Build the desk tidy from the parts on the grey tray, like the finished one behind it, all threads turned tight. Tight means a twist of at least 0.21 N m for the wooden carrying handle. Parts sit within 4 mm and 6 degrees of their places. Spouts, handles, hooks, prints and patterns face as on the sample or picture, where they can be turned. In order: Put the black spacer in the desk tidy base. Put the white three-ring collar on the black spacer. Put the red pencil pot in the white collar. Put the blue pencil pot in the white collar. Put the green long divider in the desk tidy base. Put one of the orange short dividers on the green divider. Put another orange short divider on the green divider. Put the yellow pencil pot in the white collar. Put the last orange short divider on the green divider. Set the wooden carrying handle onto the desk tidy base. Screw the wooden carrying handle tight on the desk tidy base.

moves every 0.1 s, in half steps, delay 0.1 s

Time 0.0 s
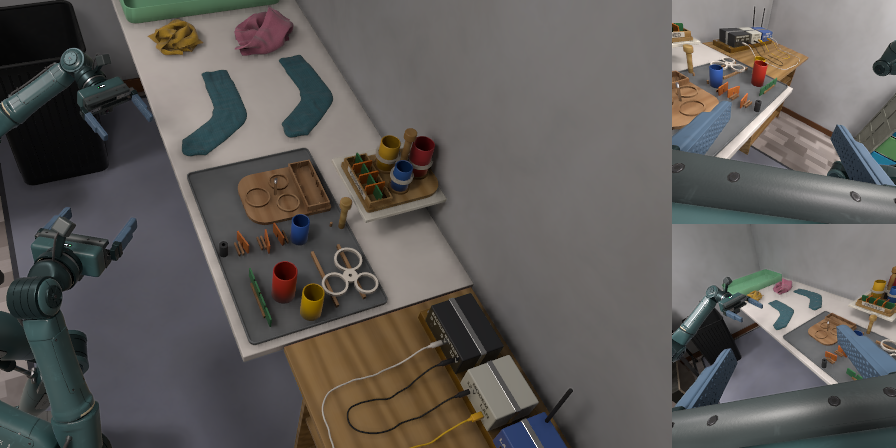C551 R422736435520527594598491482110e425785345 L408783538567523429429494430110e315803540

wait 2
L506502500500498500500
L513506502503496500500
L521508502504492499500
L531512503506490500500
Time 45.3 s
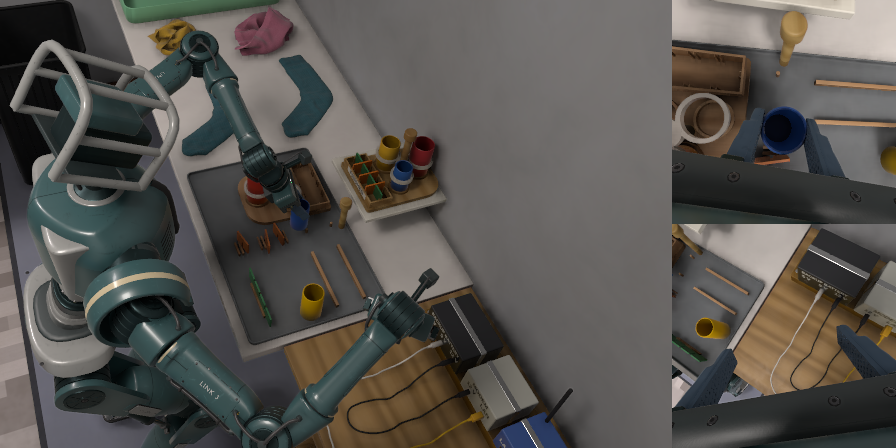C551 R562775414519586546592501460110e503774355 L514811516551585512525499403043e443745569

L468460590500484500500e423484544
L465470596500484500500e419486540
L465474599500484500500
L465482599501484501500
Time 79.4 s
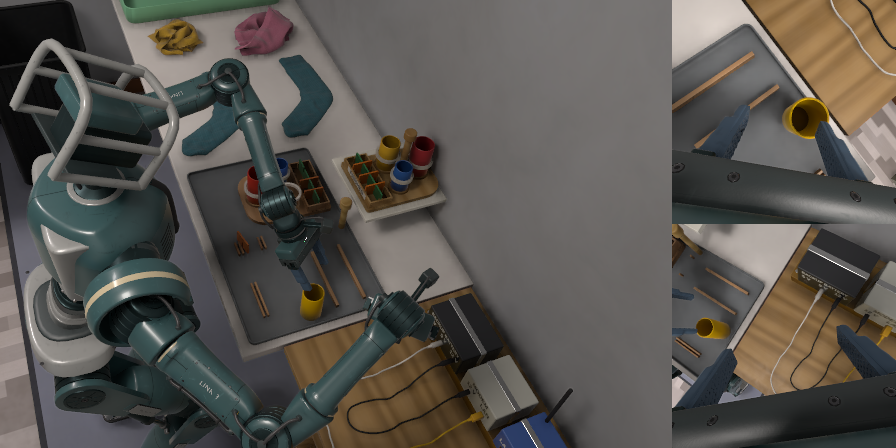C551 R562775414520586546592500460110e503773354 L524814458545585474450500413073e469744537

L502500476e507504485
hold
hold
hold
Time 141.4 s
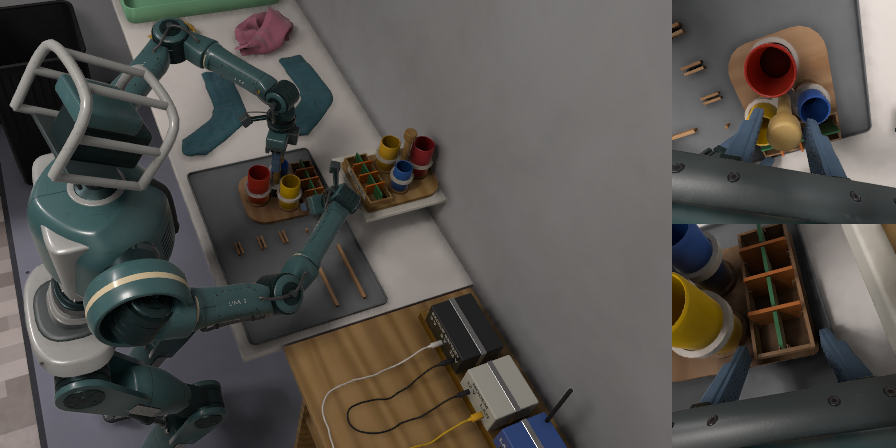C551 R525835535479579558594500535076e502794437 L497808544501600500517500598054e429747578

hold
R501498499 L500498500
R504486490 L499486499e500486497
R510470479 L499466499
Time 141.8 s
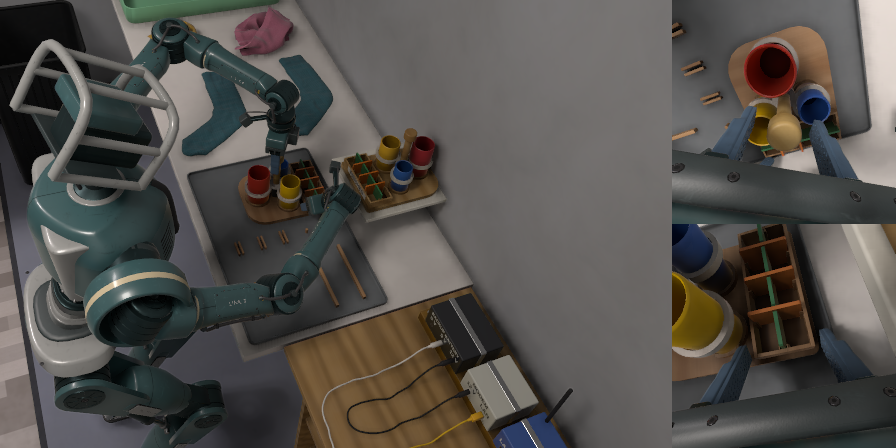C551 R525835535478579557593500536076e502794437 L497807544501600500517500598060e429747577

R513456468 L497438497500498500500
R513448462 L492420497500496500500
R515444452 L469430488500484500500
R516444442 L444456480500472500500
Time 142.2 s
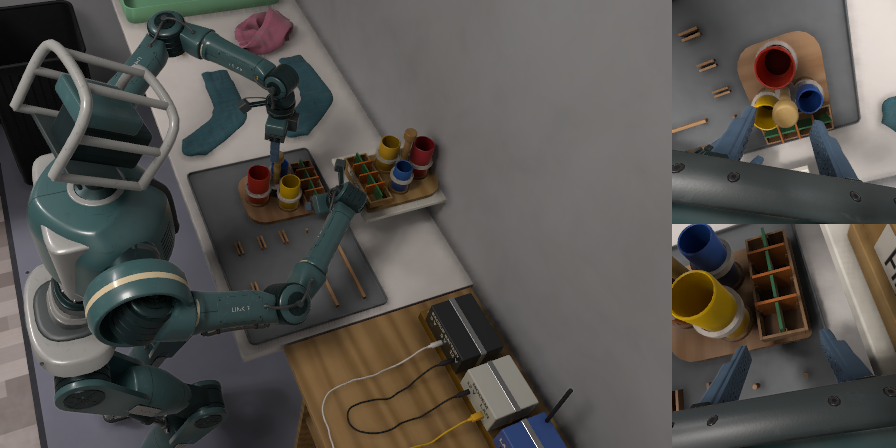C551 R528824527479579558594499535076e507793429 L494793543501600500512500599060e427741577

R515454421 L430480474500466500500
R512466407e516514420 L427494471500466500500e452494514
R511482417 L428500472500466500500e452492511
R506492443 L432500474500466500500e456496509
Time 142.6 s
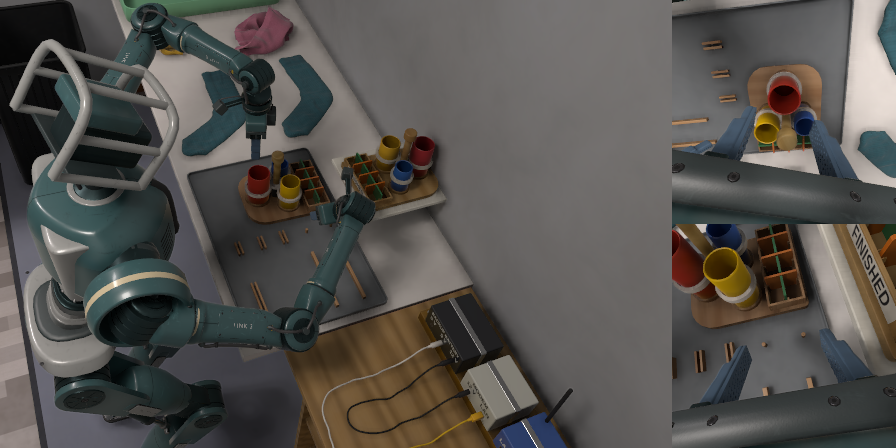C551 R531816512479579558594499535076e510794417 L481790538502600501491500600060e419740579

R502498473 L448500481499474501500
R500500492 L465502487499482501500
L483502494
L494500497
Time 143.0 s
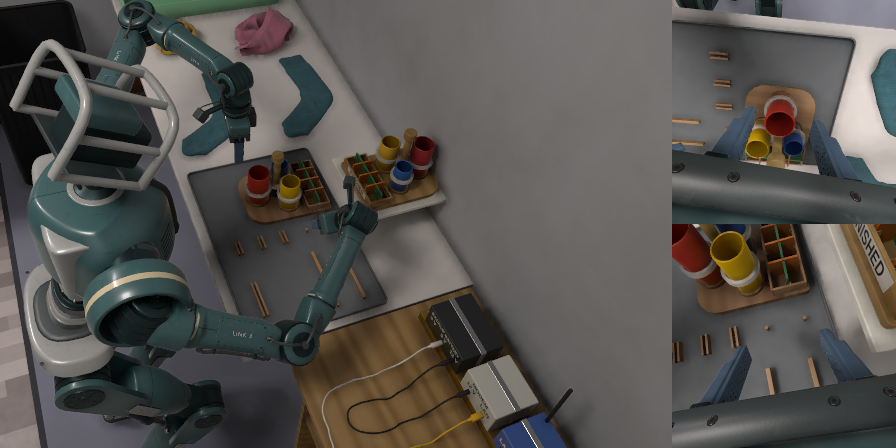C551 R531816506479579558594500535076e511795411 L471790534502600500474500597060e411740581

hold
R500500500
hold
hold
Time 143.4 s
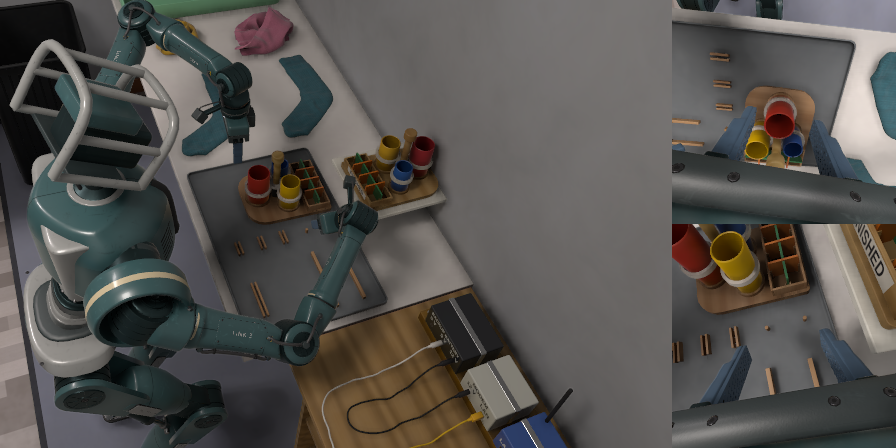C551 R531816506479579558594500535076e511795411 L471790534502600500474500597060e411739581

hold
hold
hold
hold
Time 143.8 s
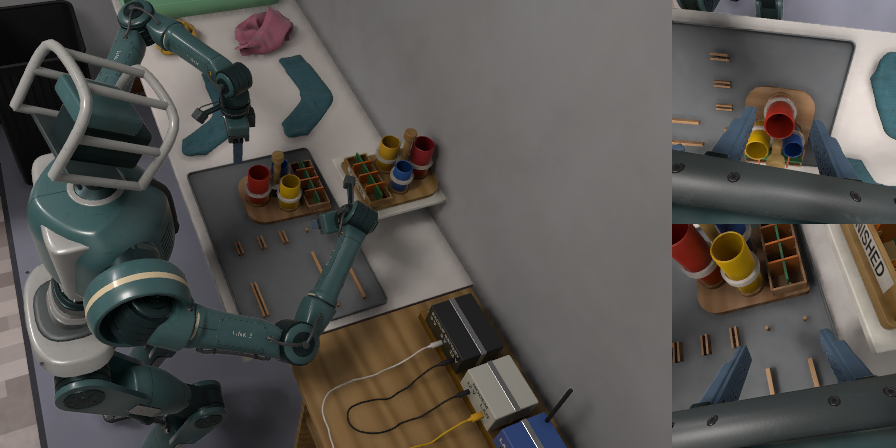C551 R531816506479579558594500535076e511795411 L471790534502600500474500597060e411739581

done
